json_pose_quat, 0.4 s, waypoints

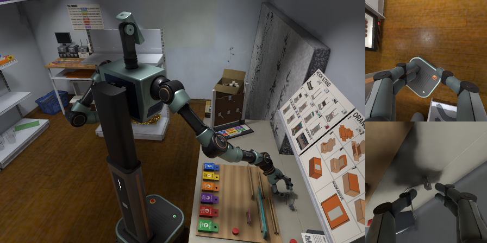R 330 -794 846, 15 -65 -75, 92 -18 34, 35, tips 0 -27 145, 12 26 147, -12 25 146. L 52 292 871, -34 14 -93, 82 52 -22, 39, tips 0 29 146, 12 -28 146, -12 -28 147. Base. Camera -674 -911 1878, 65 53 -55, 62 -79 -3
{"right": {"position": [0.330, -0.794, 0.846], "rotation": [0.327, 0.755, 0.551, -0.139], "gripper": 0.035, "thumb": [0.000, -0.027, 0.145], "index": [0.012, 0.026, 0.147], "middle": [-0.012, 0.025, 0.146]}, "left": {"position": [0.052, 0.292, 0.871], "rotation": [0.184, -0.487, -0.853, 0.022], "gripper": 0.039, "thumb": [0.000, 0.029, 0.146], "index": [0.012, -0.028, 0.146], "middle": [-0.012, -0.028, 0.147]}, "base": [0.000, 0.000, 0.000]}

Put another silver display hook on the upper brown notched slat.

{"right": {"position": [0.333, -0.806, 0.831], "rotation": [0.329, 0.754, 0.551, -0.139], "gripper": 0.036, "index": [0.012, 0.025, 0.146]}, "left": {"gripper": 0.040}}
